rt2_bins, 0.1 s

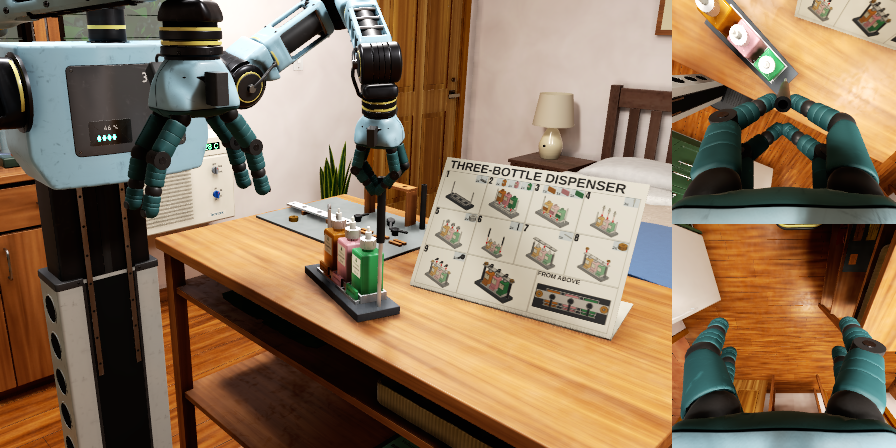R 555 -125 383, 0 0 -100, 0 100 0, 112, tips 19 -66 131, 19 66 131, -19 66 131, -19 -66 131. L 361 350 272, -10 15 -98, 89 45 -2, 8, tips 18 11 130, 19 -13 130, -19 -6 130, -19 4 129. Base. Camera 1116 -442 548, -70 64 -31, 67 74 1

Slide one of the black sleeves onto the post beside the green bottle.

0 128 128 128 128 128 128 0 128 128 128 128 128 128 128 128 128 128 128 128 128 128 121 128 128 128 255 128 128 128 128 128 128 128 128 128 128 128 128 128 128 128
